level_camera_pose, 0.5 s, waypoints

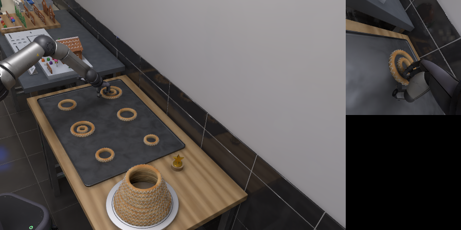R -302 999 1478, 0 100 0, 56 0 83, 14, tips 14 21 91, 15 58 92, 5 37 62, -8 34 55. Base. Camera 1022, 5 60 80, 100 -9 0
R425750619500600500556500583014t500500500i500500500m500500500r500500500 B500500500

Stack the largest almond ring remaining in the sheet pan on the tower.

R427753623500600500556500583014
